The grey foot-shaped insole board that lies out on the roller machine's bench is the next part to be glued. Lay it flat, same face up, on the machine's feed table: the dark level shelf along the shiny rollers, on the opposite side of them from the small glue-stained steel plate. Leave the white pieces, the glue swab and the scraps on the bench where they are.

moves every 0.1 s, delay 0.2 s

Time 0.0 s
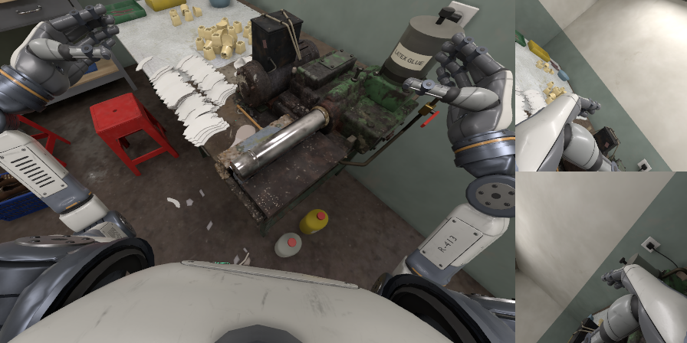C561 R574537324433487573574479564096t515488623i521606624m504606625r487607622l472604602e572603235 L434533339594491533534511407096t515512623i521394624m504394625r487393622l472396602e421593266

hold
Lm500502500
Li498500500m500519499r500511501l500502501
Li496500500m500544485r500542494l502524507
Li495500500m502555462r502563467l506554496
Lm502541456r503551448l507561468
Li498500500m502518469l505539455
Ll501511465
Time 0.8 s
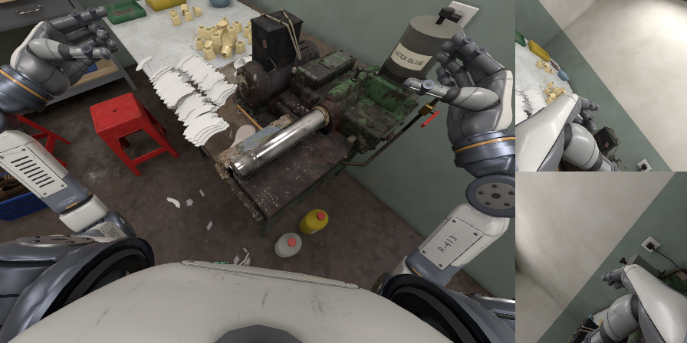C561 R574537324433487573574479564096t515488623i521606624m504606625r487607622l472604602e572603235 L434533339594491533534511407073t515512623i516395624m505452591r489457591l477450598e421593266

Lm500501494l500500486
Lm500500495r500499495l501500495
L501501501503501501500l501499496
L503504503507503503500r500500498l501500498
L506508505512505507500r500500499l500500499
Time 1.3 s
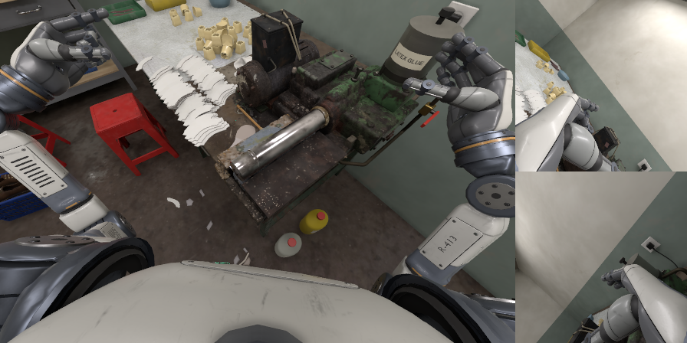C561 R574537324433487573574479564096t515488623i521606624m504606625r487607622l472604602e572603235 L434533339594491533534513407071t515512623i515395624m506457574r490460567l479462561e422593266

L509511507518507510500l500500499
L511514509522509512500
L513516510525511514500
L513517509527511514500
L513518508527511514500
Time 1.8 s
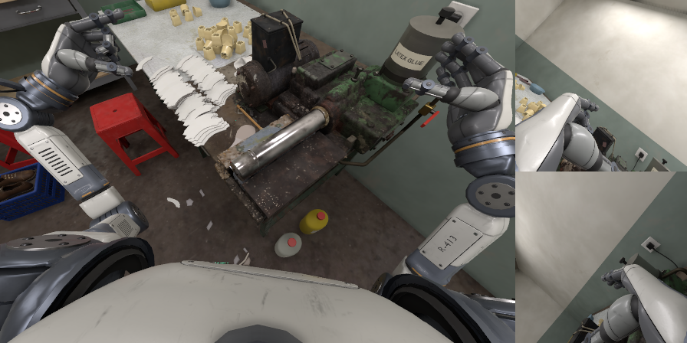C561 R574537324433487573574479564096t515488623i521606624m504606625r487607622l472604602e572603235 L439539343599501516514548414071t515512623i515394624m506457574r490460566l479461559e428593274

L514519508527511515500
L514519507527510515500
L514520505528510515500
L513520505528511515500
L513520504527511515500e494479518
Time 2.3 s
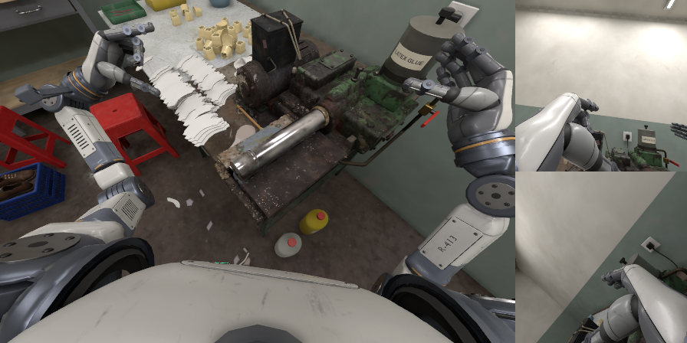C561 R574537324433487573574479564096t515488623i521606624m504606625r487607622l472604602e572603235 L447550346597522502482584449071t515512623i515394624m506457574r490460566l479461559e430586286

L513522503527511515500e488479512
L513523502527511515500e486479509
L513523502527510515500e488479508
L513524501527510515500e490481507
L513525500528511515500e492484506
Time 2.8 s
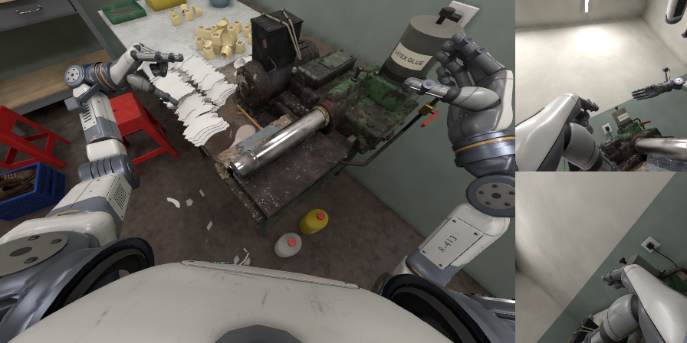C561 R574537324433487573574479564096t515488623i521606624m504606625r487607622l472604602e572603235 L454563348588548500452588500071t515512623i515394624m506457574r490460566l479461559e425575293

L513526499528512515500e492487502
L514526498527512515500e492491500
L514526497527511514500e490494497
L514528496527511514500e491499494
L513529495527512514500e494504493
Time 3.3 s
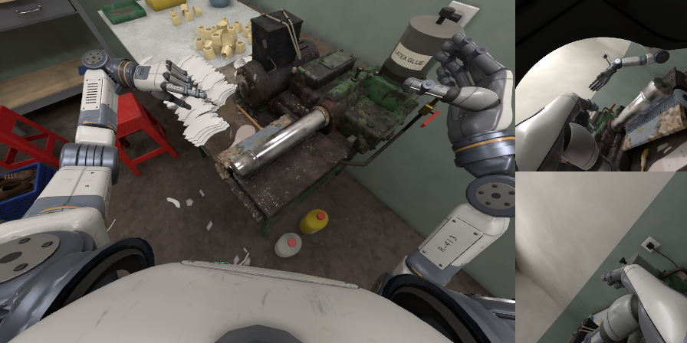C561 R574537324433487573574479564096t515488623i521606624m504606625r487607622l472604602e572603235 L461577348573567514437558551071t515512623i515394624m506457574r490460566l479461559e420568294

L514529495527512514500
L513527495525511513500
L511526494523510512500
L509520495518508510500
L506514497513505507500
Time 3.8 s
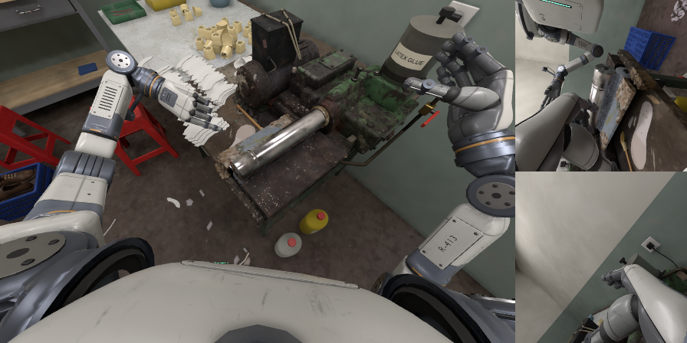C561 R574537324433487573574479564096t515488623i521606624m504606625r487607622l472604602e572603235 L467592346560573534441510580071t515512623i515394624m506457574r490460566l479461559e417572289

L503508498507503503500
hold
hold
L501500501
L502504504
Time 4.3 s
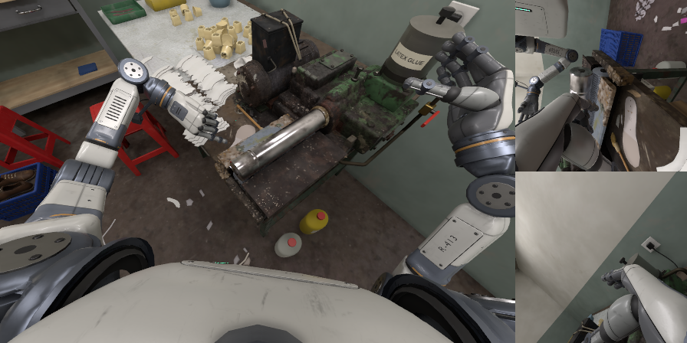C561 R574537324433487573574479564096t515488623i521606624m504606625r487607622l472604602e572603235 L469596345557572541446496584071t515512623i515394624m506457574r490460566l479461559e416574287

L504510508
L506517513500500501500
L508522516
L511526513
L514529507
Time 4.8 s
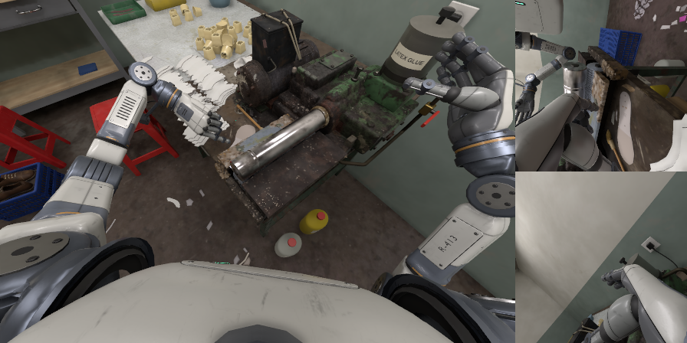C561 R574537324433487573574479564096t515488623i521606624m504606625r487607622l472604602e572603235 L471603350556572540446496584071t515512623i515394624m506457574r490460566l479461559e421575291

L514527501
L513521497
L509513495
L507508497
hold
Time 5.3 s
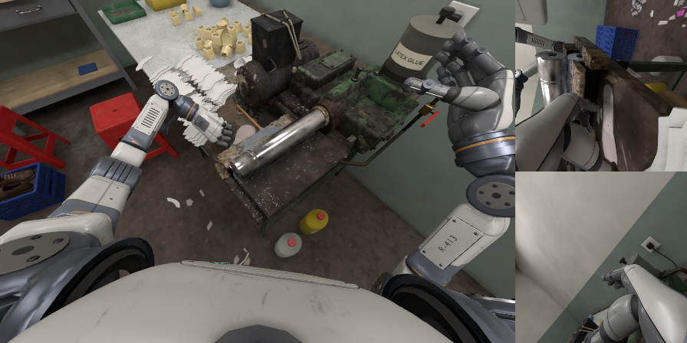C561 R574537324433487573574479564096t515488623i521606624m504606625r487607622l472604602e572603235 L478615351556572540446496584071t515512623i515394624m506457574r490460566l479461559e426579291

hold
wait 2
L500500499
L500502499
L500505499
L501506500
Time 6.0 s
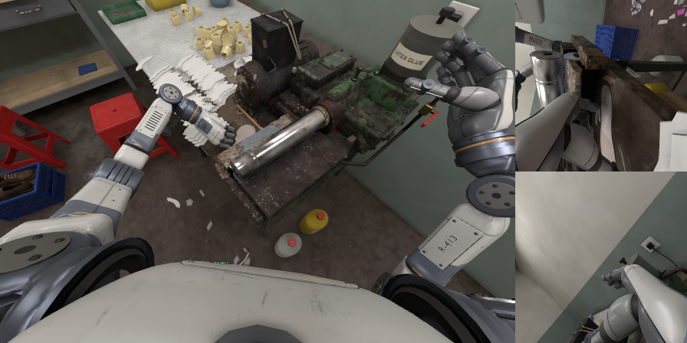C561 R574537324433487573574479564096t515488623i521606624m504606625r487607622l472604602e572603235 L479616351556572540445496584071t515512623i515394624m506457574r490460566l479461559e426580290

L501506499
L501506499
L501506499
L500500500
hold
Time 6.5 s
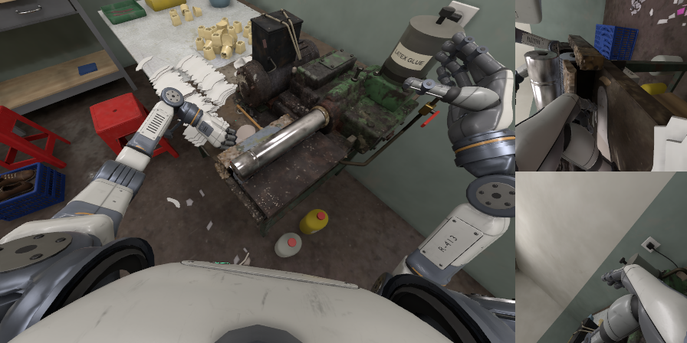C561 R574537324433487573574479564096t515488623i521606624m504606625r487607622l472604602e572603235 L479619350557572540445496584072t515512623i514394623m506457574r490460566l479461559e427581290

hold
Li502501501
hold
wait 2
L497500500500498500500t500492501i501501500
L494500499501496500500t500488501i500501500
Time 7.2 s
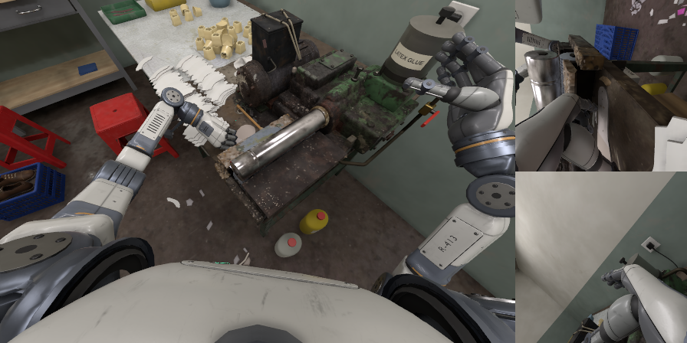C561 R574537324433487573574479564096t515488623i521606624m504606625r487607622l472604602e572603235 L480618350557572540445496584071t515512623i515395624m506457574r490460566l479461559e427581290

L493500499501495501500i500499500
L492500500501495501500t500494500
L491500501500495500500t500495501i501505502
L491500502500495500500t500483501i501520504m500500498r500500498l500499498
L492500502501496500500t502468498i502535503m500500497r500500497l500500497
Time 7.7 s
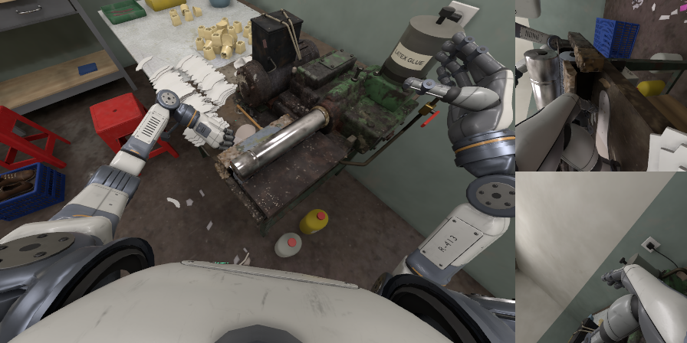C561 R574537325433487573574479564096t515488623i521606624m504606625r487607622l472604602e572603235 L476618350553572545439495579058t515500624i514396624m506457574r490460566l479461559e423581287

L491501502501496501500t502460493i503543498m500500497r500500497l501500497
L491502502501495501500t502470493i503532495m500500497r500500497l501500497
L492503501500495501500t501485495m500500497r500500497
L493503501500495501500t500497499i501506496m500500497r500500497l500500498
L494502501501495501500t500505502i501499497m500500497r500500497l500500498
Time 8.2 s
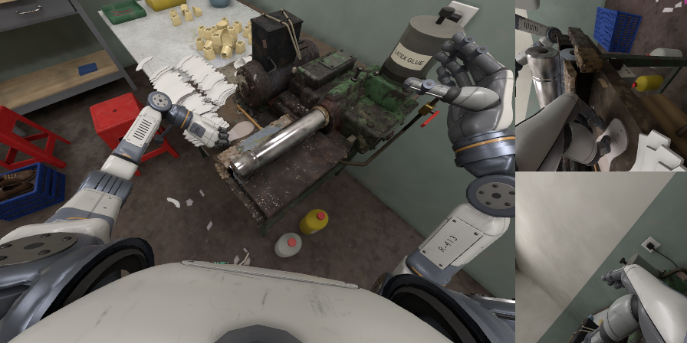C561 R574537325433487573574479564096t515488623i521606624m504606625r487607622l472604602e572603235 L471618351549572550433495574000t517457619i517445625m506457570r490460562l479461556e420582284

L496502501t499513504i500490500m500500497l500499498
L498501500500499500500t499521505i499482503m500500497r500499497l500499498
Lt499541504i497462503m500502505r500500506l500501506
L501502500t500537501i498460500m500502505
Lt500521500i499465497m500500506
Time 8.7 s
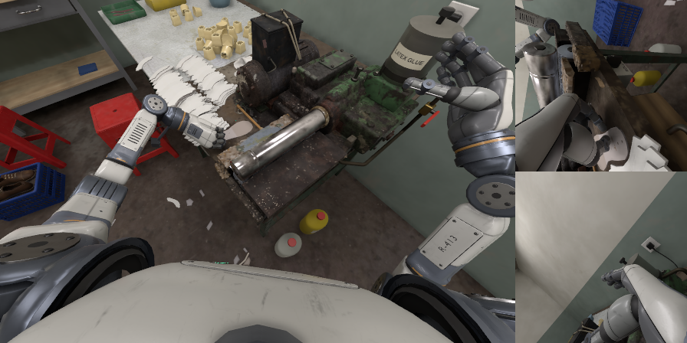C561 R574537325433487573574479564096t515488623i521606624m504606625r487607622l472604602e572603235 L469618352545572553428494570011t516472623i516435625m506457566r491460558l479460553e419582282

Lt500504499i501479495m500498504
Li502490497r499499501
Li502498499m500499502
L500500500500501500500t500499500i502503501r500500501
L499500499499503499500i502506502
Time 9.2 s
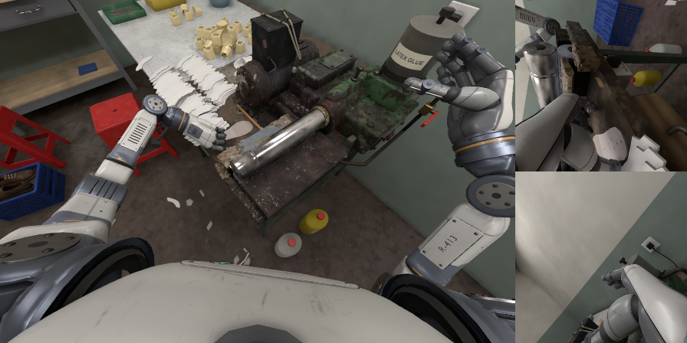C561 R574537324433487573574479564096t515488623i521606624m504606625r487607622l472604602e572603235 L469618352545572553429494570058t515498624i514394622m506456574r490460565l479461559e419582282

L500501497498505499500i502509502
L501501496498506499500i502510502
L502501495498506499500i501510502
L503501494499505499500i501508502
L504501493499504499500i501506502
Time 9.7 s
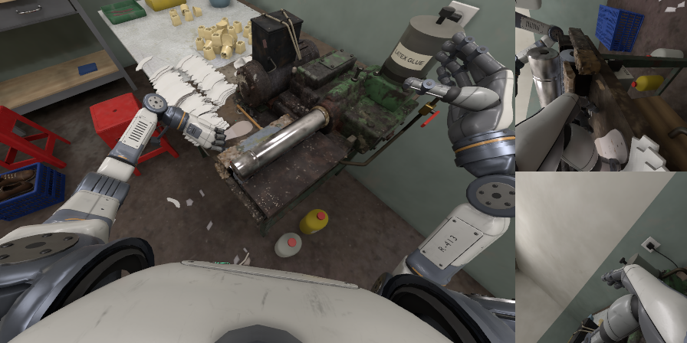C561 R574537324433487573574479564096t515488623i521606624m504606625r487607622l472604602e572603235 L469618350551572547434498575053t515498624i515403624m506456574r490460566l479461559e420581284

L504501493499503499500i501504501
L504501494499503499500
L504501496i501500500
L503500498t501499501i501498500
L502498501
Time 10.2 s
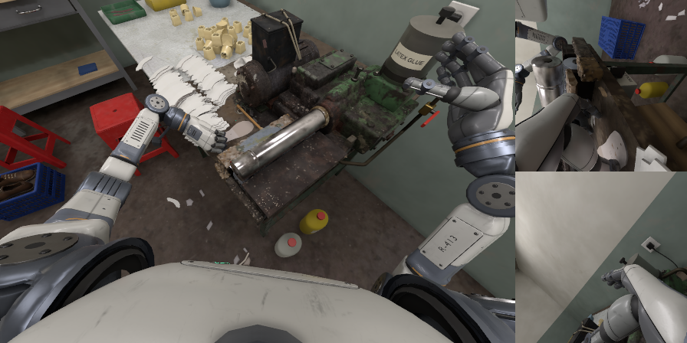C561 R574537324433487573574479564096t515488623i521606624m504606625r487607622l472604602e572603235 L472618347555572543439500579049t514499624i515412626m506456574r490460566l479461559e421582284

L500497504t501498501i500497500
hold
Lt500500499i499499500
hold
hold
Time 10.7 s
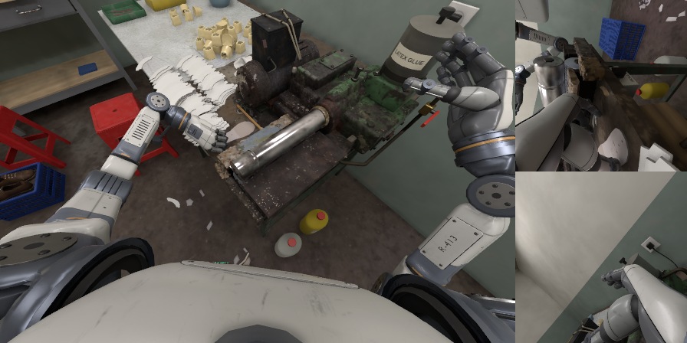C561 R574537324433487573574479564096t515488623i521606624m504606625r487607622l472604602e572603235 L472617348555572542439500579049t515497625i516409626m506456574r490460566l479461559e421581285

L502498503t500498499i500504496
L504496507t500494493i500510486
L506499512500501501500i500508489
L507502516t500497493i500503492
L507504517t500495491i500501496
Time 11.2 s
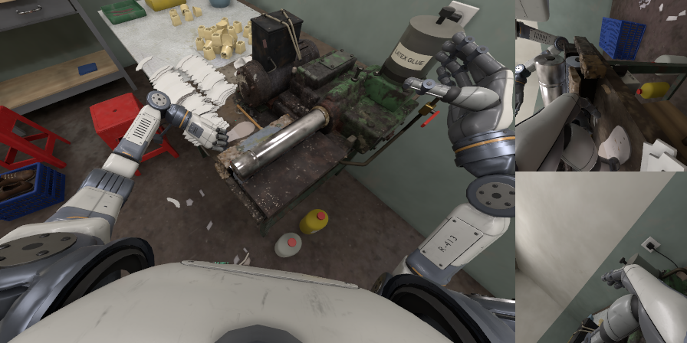C561 R574537324433487573574479564096t515488623i521606624m504606625r487607622l472604602e572603235 L473616350555572542439500579040t516493621i515418617m506456574r490460566l479461559e424580288

L506504516500501501500t500496498i500502499
L506505514t500489498i501509497m500500498r500500498l500499498
L506506510501501500500t500498498i500501500m500500501r499500500l500499500
L503507504501501500500t500495497i500504499m500500499r500500499l500500499
L501506501t500492497i501506498m500500497r500500497l501500498
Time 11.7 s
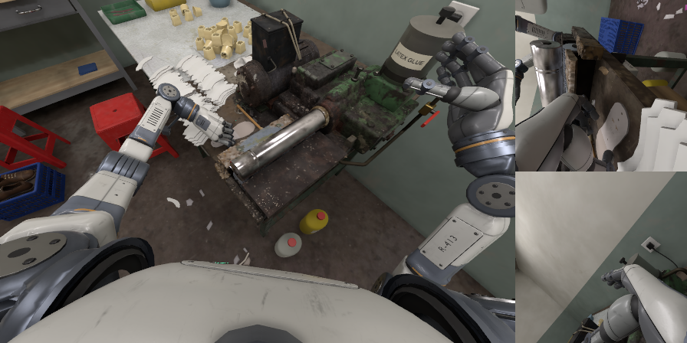C561 R574537324433487573574479564096t515488623i521606624m504606625r487607622l472604602e572603235 L477619358555572541441500580028t516484614i516424611m506456573r490460565l479461558e432577296

Lt500502500i500498499m500500501r500500501l501500501
L500501500t500506498i499494500m500500502l500500502
Lt500508498i499493500r500500502l500500502
Lt500506498
Lt500502500
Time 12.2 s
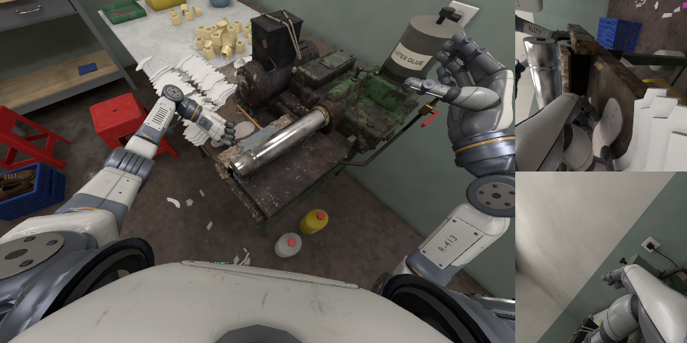C561 R574537324433487573574479564096t515488623i521606624m504606625r487607622l472604602e572603235 L478621358556572541441499581030t515485610i515422610m506456574r490460566l479461559e433577296

L499501501499500500500t500499500
L499502501499500499500
L499502501499500499500
Lt501500501i500501501
L500502500
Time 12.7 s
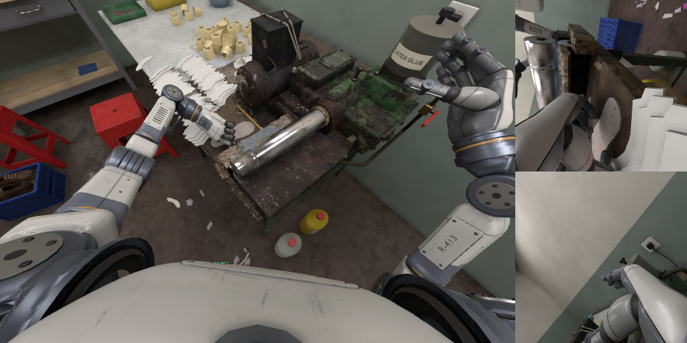C561 R574537324433487573574479564096t515488623i521606624m504606625r487607622l472604602e572603235 L477621358556572540441501581034t514487609i515419610m506456575r490460566l479461559e433577297

Lt502500501
Li500501500
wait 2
Lt503499499i501503497
Lt502496497i501505497
Lt502495498
Lt502496498i501504499
L500500500t502495500i501505500
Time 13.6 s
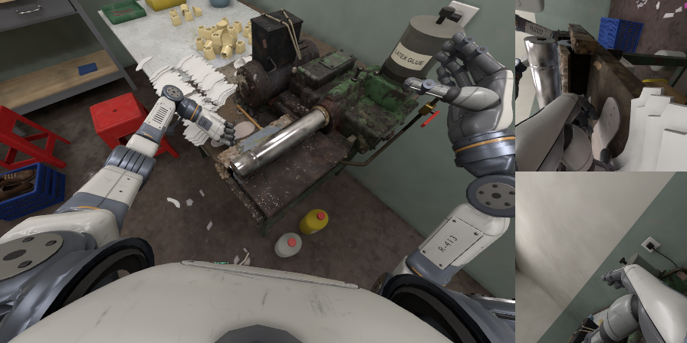C561 R574537325433487573574479564096t515488623i521606624m504606625r487607622l472604602e572603235 L477621359556572540441501581029t515484607i516423608m506456575r490460566l479461559e433577297

hold
L500501500t500499499i500502499
Lt500495499i500506498m500500497r500499498l500500498
Lt500491498i501509497r500500497
Lt501490498i502510497m500500497r500500497l501500497
Lm500500497r500500497
Lm500500497r500500497l501499498
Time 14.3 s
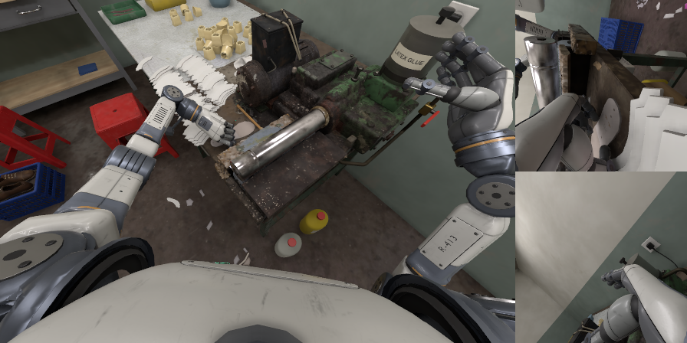C561 R574537324433487573574479564096t515488623i521606624m504606625r487607622l472604602e572603235 L477621359556572540441501581025t516481607i516425608m506456572r490460563l479461557e433577297

Lm500500497r500500497l501500498
Lm500500497r500500497l500500498
L499501499
L498500499m500500497r500499497l500500498
L496499499
L495498499m500500497l500499498
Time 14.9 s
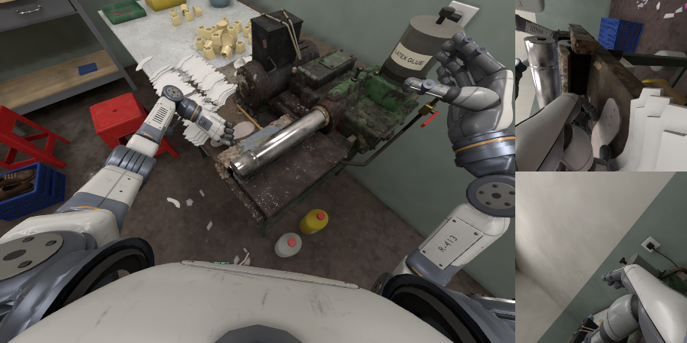C561 R574537324433487573574479564096t515488623i521606624m504606625r487607622l472604602e572603235 L477621358556572540441501581025t516481607i517425608m506456567r490460559l479460554e433577297

L496492498
L496485497m500499498r499499499
L497477498
L498470500r499499499l500499499
L500461500
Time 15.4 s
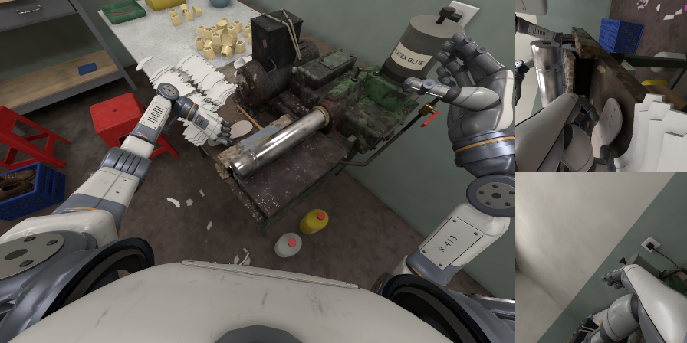C561 R574537324433487573574479564096t515488623i521606624m504606625r487607622l472604602e572603235 L475617357556572540441501581026t516481607i517425608m506456563r490459557l478460552e430576295

L501455500
L503450499
L504448497
L511451491499499499500
L519457483
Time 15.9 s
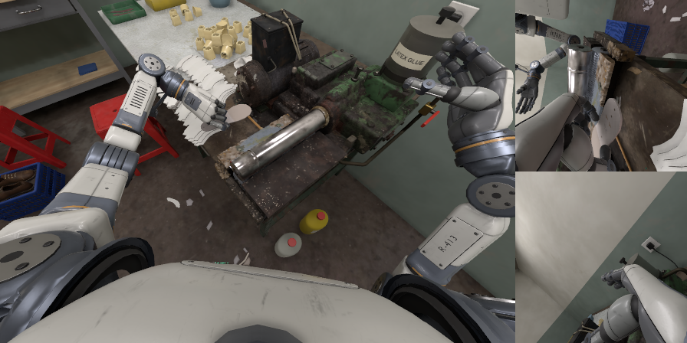C561 R574537324433487573574479564096t515488623i521606624m504606625r487607622l472604602e572603235 L475594357556572540441500581026t516481607i517425608m506455563r490458556l478459551e426570297

L528469474500498499500e494503495
L534480467500497499500
L538490463500497499500
L539496463500497499500
L539500462499497499500
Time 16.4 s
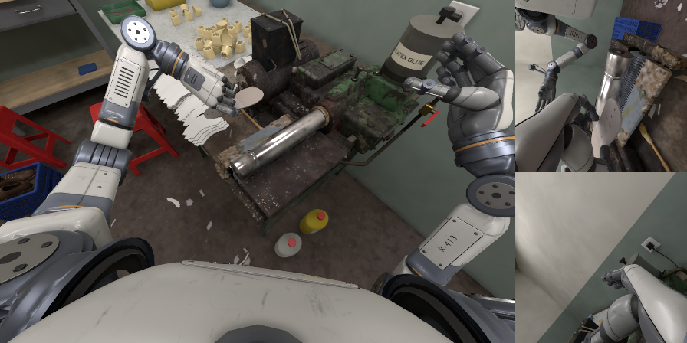C561 R574537324433487573574479564096t515488623i521606624m504606625r487607622l472604602e572603235 L488576344554572542438501578026t516481607i517425608m506455563r490458556l478459551e424573295

L539501461499497500500
L538501462500498500500
L539500462500498499500
L538502462500497499500
L538504463500497499500
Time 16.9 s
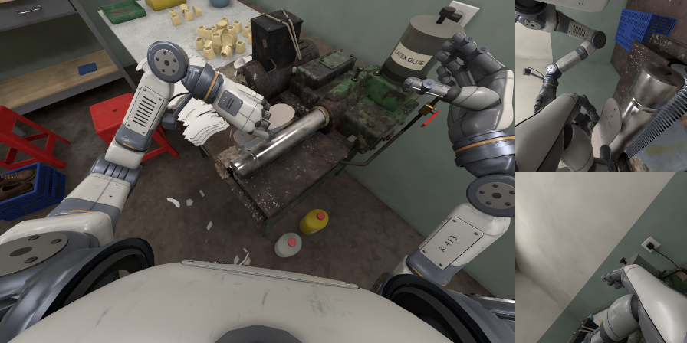C561 R574537324433487573574479564096t515488623i521606624m504606625r487607622l472604602e572603235 L509575324552572546433500575026t516481607i517425608m506455563r490458556l478459551e429579293

L534515466500498499500
L527530472499498500500
L517539482499499500500
L507541492
L501538497
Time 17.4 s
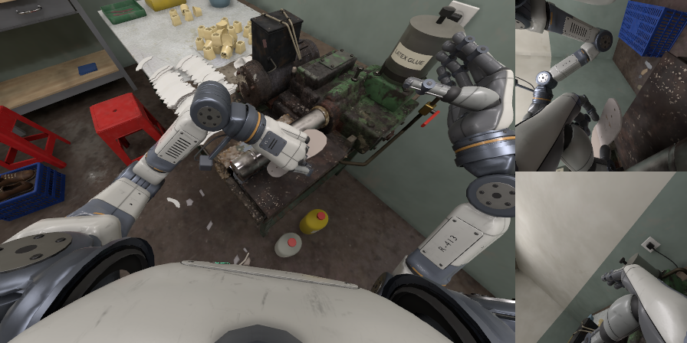C561 R574537324433487573574479564096t515488623i521606624m504606625r487607622l472604602e572603235 L526584307549573548429501571026t516481607i517425608m506455563r490458556l478459551e436587288

L500532499
L500523500
L500515500
L499508500
hold
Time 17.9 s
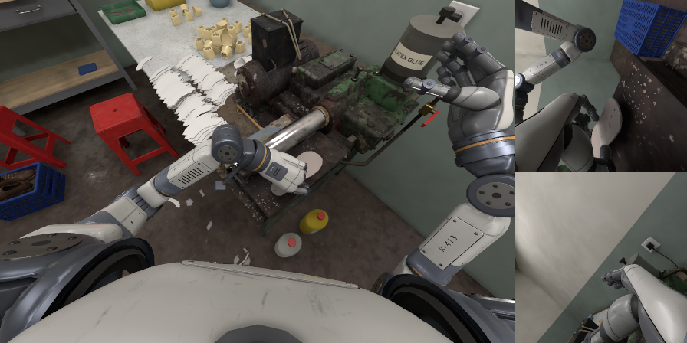C561 R574537324433487573574479564096t515488623i521606624m504606625r487607622l472604602e572603235 L527601306549572548429501571026t516481607i517425608m506455563r490458556l478459551e432592280

hold
hold
L500501500
L501504500
L501506500e501504494
L500506500
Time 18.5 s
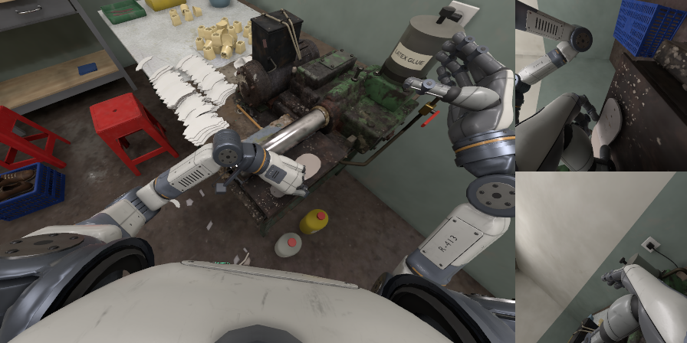C561 R574537324433487573574479564096t515488623i521606624m504606625r487607622l472604602e572603235 L527603306549573548429501571026t516481607i517425608m506455563r490458556l478459551e432592280

L500506500501500500500
L500499500500500500500
hold
hold
L500500500
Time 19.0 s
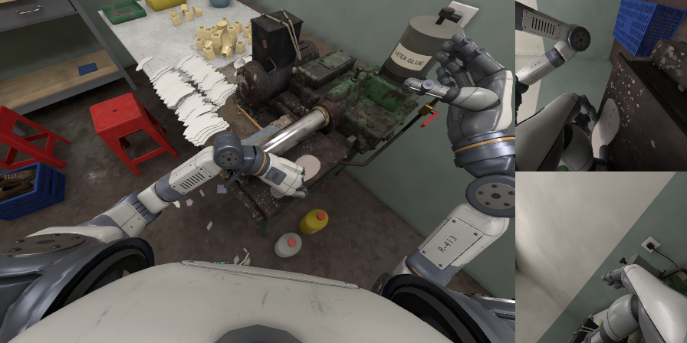C561 R574538325433487573574480564096t515488623i521606624m504606625r487607622l472604602e572603235 L527604306550572548430501571026t516481607i517425608m506455563r490458556l478459551e433593279

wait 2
L500499500t500495499i500505499r500499500
L500498500t501500500i500501500r500500499
L500496500t499502501i500498500r500501500
L500495499t499505503i500495501r500501500
L500491498t499507507i499490509m500501503r500501502l500501501
L500485497t500511513i499487517m500501507r500501503l501502505
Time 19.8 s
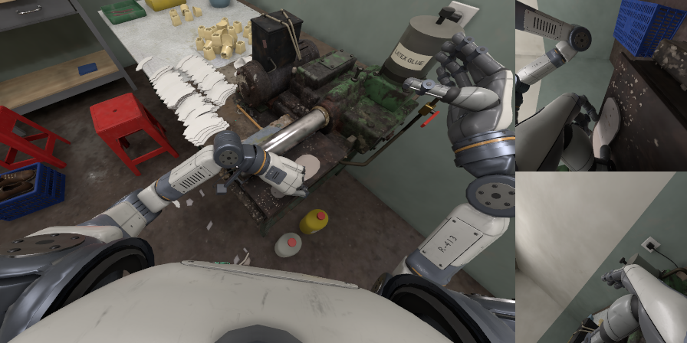C561 R574537324433487573574479564096t515488623i521606624m504606625r487607622l472604602e572603235 L527603306550572548430501571027t516482607i517424608m506455563r490459556l478459551e433593279

L499477495t499512514m500502507r500501507l500501504
L498470493t502509509m500500506
L495464491t501504504i500498502m500500505l500500502
L492461488t500501501r500500502
L489463487t499501500i500498500r500500502
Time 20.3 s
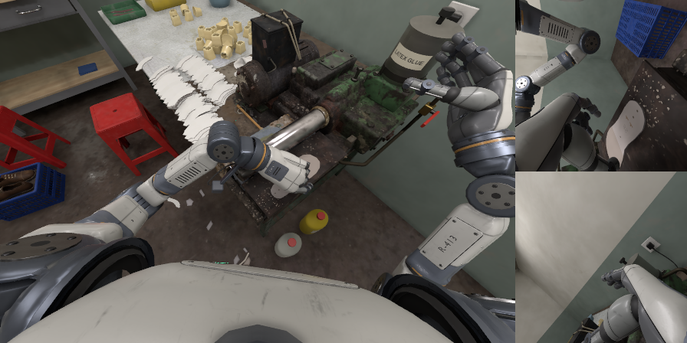C561 R574537324433487573574479564096t515488623i521606624m504606625r487607622l472604602e572603235 L527591303550572548430501571049t516498624i515410625m506457571r490460563l478460555e434589285

L487467487t499501500m500500501r500500502l501500502
L488475489r500500502
L491484492
L495492496l500500502
hold
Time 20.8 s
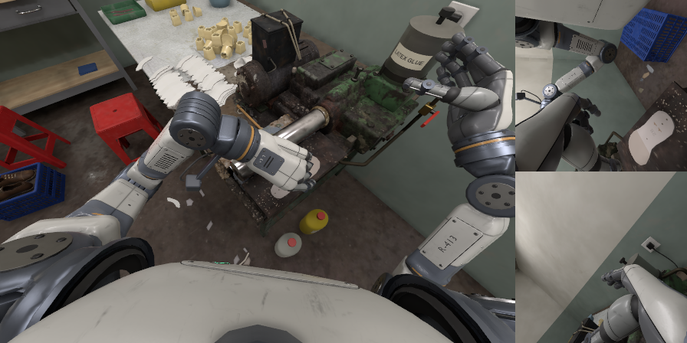C561 R574537324433487573574479564096t515488623i521606624m504606625r487607622l472604602e572603235 L521574297550572549429501571051t515499625i515407625m506457574r490460566l479460558e434583292

hold
hold
hold
hold
hold
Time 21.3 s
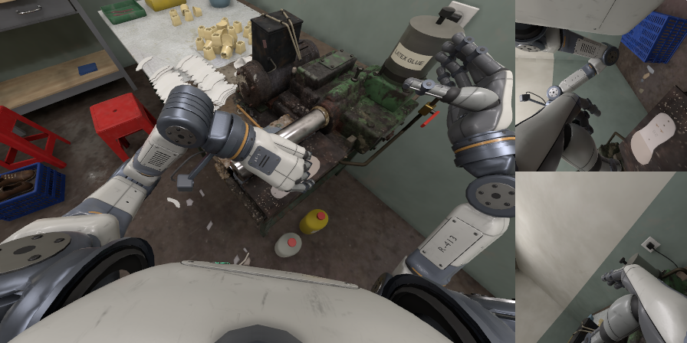C561 R574537324433487573574479564096t515488623i521606624m504606625r487607622l472604602e572603235 L520573296550572548430501571051t515499625i515407625m506457574r490460566l478460560e434583292

hold
hold
hold
hold
